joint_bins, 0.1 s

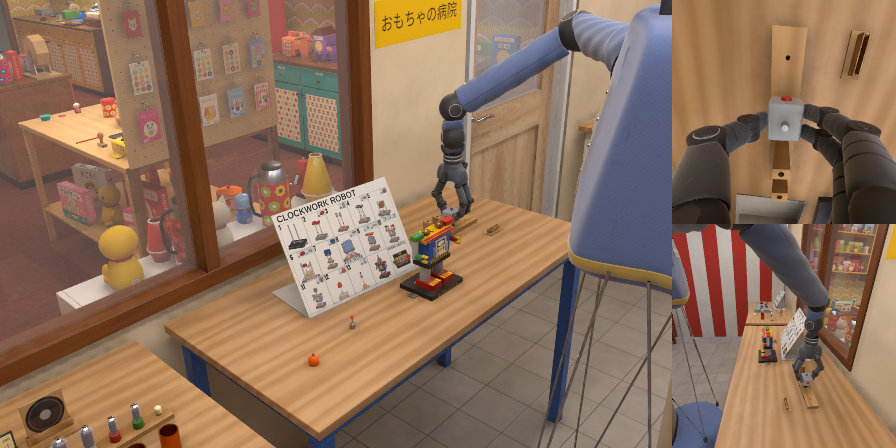R joints 92 68 -123 96 -59 -3 -45, 642 -603 78, 0 -1 -100, -95 31 0, 38, tips 0 -30 176, 15 31 178, -15 30 178. Torso joints 886. Base. Camera 20 1373 1000, 43 -80 -42, -89 -46 -5

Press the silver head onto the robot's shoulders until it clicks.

132 131 130 132 122 128 129 38 128 128 128 128 128 128 128 128 128 128 128 128 128
